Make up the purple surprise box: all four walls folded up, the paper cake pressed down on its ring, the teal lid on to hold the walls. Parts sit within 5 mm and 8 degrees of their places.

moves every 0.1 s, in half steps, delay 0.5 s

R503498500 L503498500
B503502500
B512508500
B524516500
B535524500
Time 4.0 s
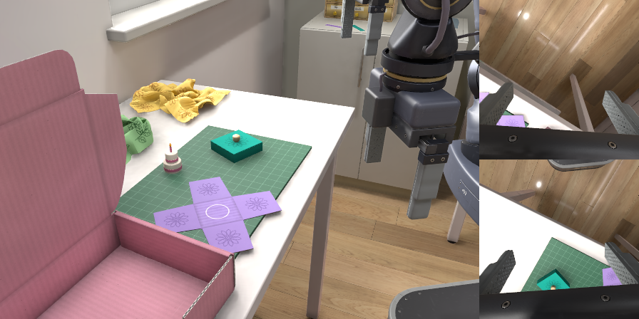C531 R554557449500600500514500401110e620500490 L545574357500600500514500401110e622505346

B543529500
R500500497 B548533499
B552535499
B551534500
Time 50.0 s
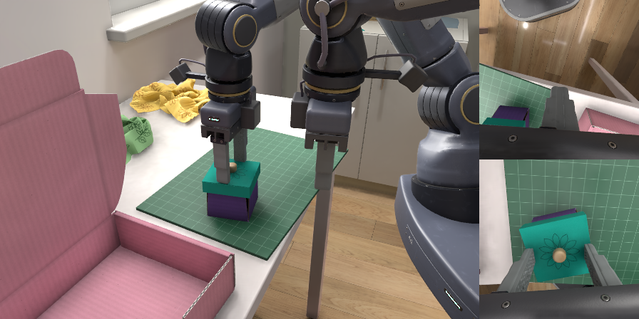C531 R495594400500600500538500593061e551513450 L526581367500600500477500403000e590499327

hold
hold
R517500548
R535502592
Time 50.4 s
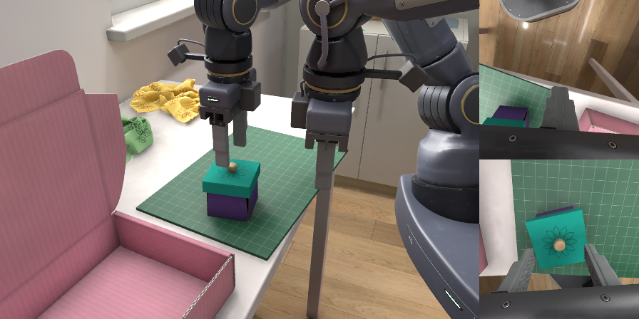C531 R495587400500600500538500593061e553511450 L526581367500600500477500403000e590499327

R540504601
R532510582
R523522561
R518540545
R512568528
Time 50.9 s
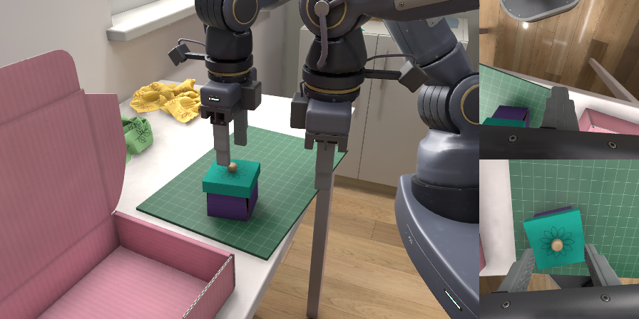C531 R497587407500600500538500593061e559509455 L526581367500600500477500403000e590499327

R509588521
R506580511
R502554503
R502536499
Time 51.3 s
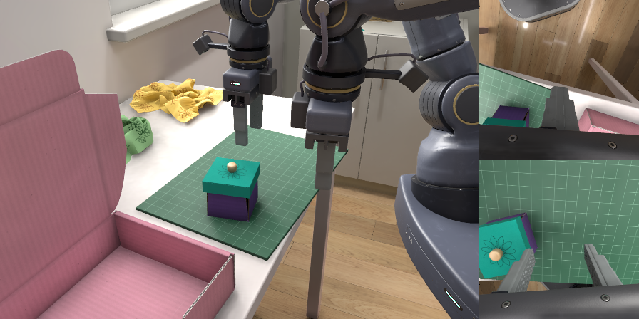C531 R503591423500600500538500593061e568507461 L526581367500600500477500403000e590499327

R502526499
R502520499
R500514500
R494506499
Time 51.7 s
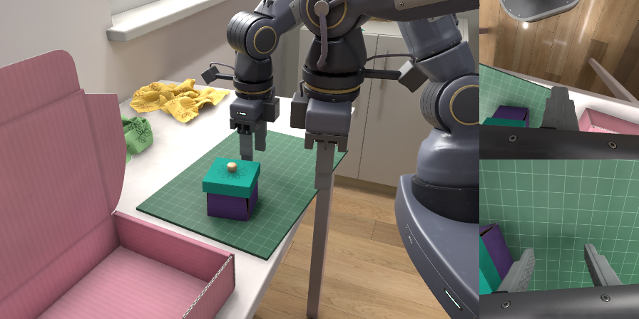C531 R505607427500600500538500593061e562510462 L526581367500600500477500403000e590499327

R487506500500498500500
R473506498500496500500
R466506499500494500500
R462506500500494500500
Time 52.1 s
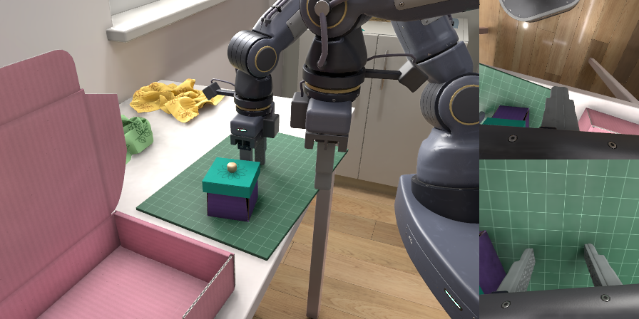C531 R505613427500600500538500593061e560511462 L526581367500600500477500403000e590499327

R459506500500494500500
R459506500500496500500
R460506498500496500500
R467506501500496500500
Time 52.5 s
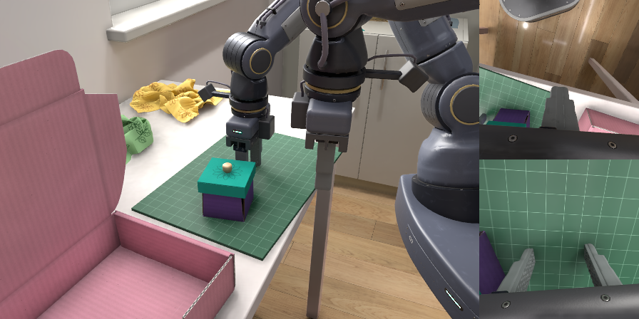C531 R500613427500600500536500593060e556513461 L526581367500600500477500403000e589499327

R477506500
hold
R500506500500498500500
hold
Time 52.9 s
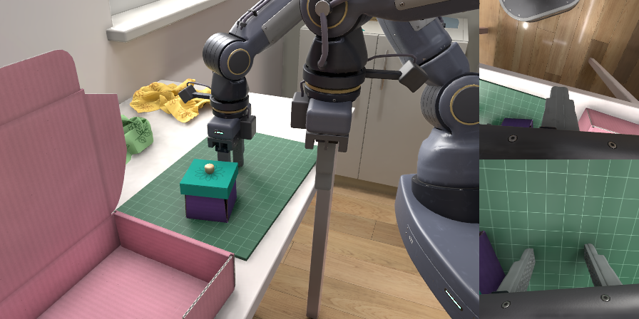C531 R492613427500600500532500595060e550517460 L526581367500600500477500403000e589499327

hold
R503490500 L502498499500500500540
R502472503 L502498499500500500540
R505436509 L503498500500500500540
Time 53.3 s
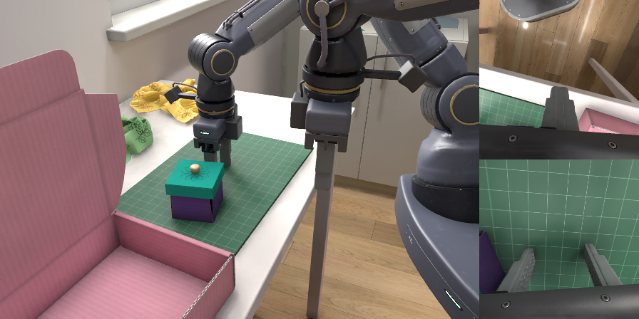C531 R488613426500600500531500595061e549518460 L526581367500600500477500403000e589499327

R507408518 L503498500500500500540
R510384528 L503500500500500500540
R513380536 L502500499500500500540
R511406530 L502500499500500500540
R507440518500500500500 L502498499500500500538
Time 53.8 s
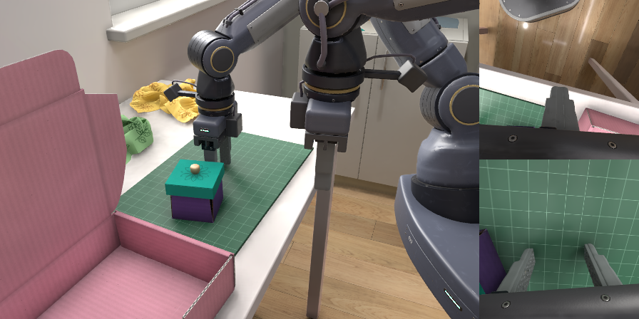C531 R488609427500600500530500595061e551516460 L526581367500600500477500403000e590499327

R503472508
hold
hold
hold
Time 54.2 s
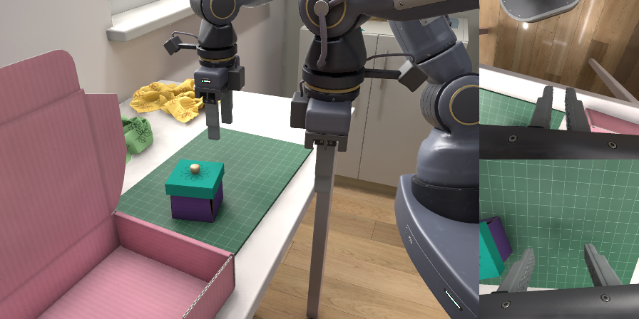C531 R490586433500600500530500595061e562510462 L526581367500600500477500403029e589499327

hold
hold
hold
hold
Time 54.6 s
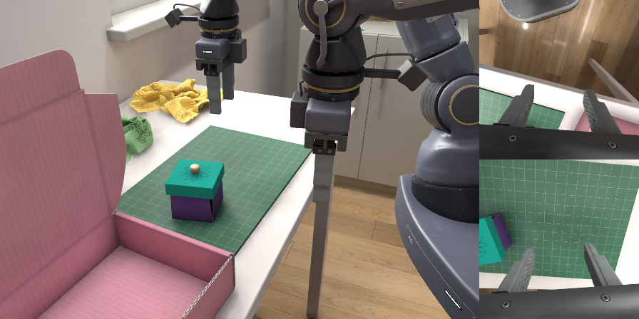C531 R490581435500600500530500595061e563510462 L526580367500600500477500403060e589499327

hold
hold
hold
hold
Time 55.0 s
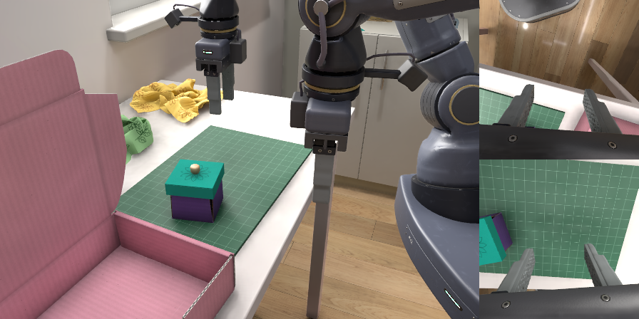C531 R490581435500600500530500595061e563510462 L526580367500600500477500403060e589499327

hold
hold
hold
hold
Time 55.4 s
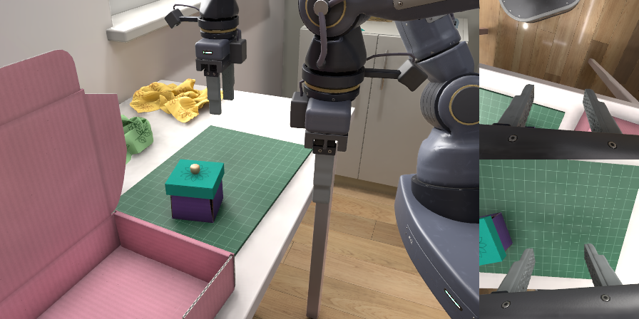C531 R490581435500600500530500595061e563510462 L526580367500600500477500403060e589499327

done
